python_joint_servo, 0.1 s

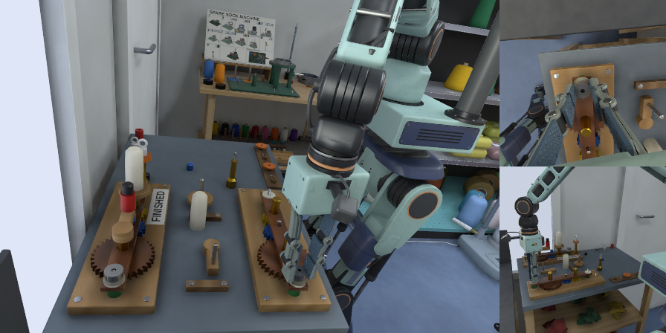R joints -44 53 12 85 -14 44 -39, 382 447 78, 0 0 -100, 98 17 0, 25. Torso joints 423. Base. Camera 572 824 447, -19 -87 -46, -98 14 15
arm.servo_j([-0.762, 0.928, 0.213, 1.476, -0.243, 0.766, -0.677])
arm.gripper.move(0.025)
torso.move(0.423)
base.move(0.000, 0.000, 0.000)

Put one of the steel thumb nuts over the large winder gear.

arm.servo_j([-0.806, 0.922, 0.147, 1.481, -0.173, 0.749, -0.448])
arm.gripper.move(0.013)
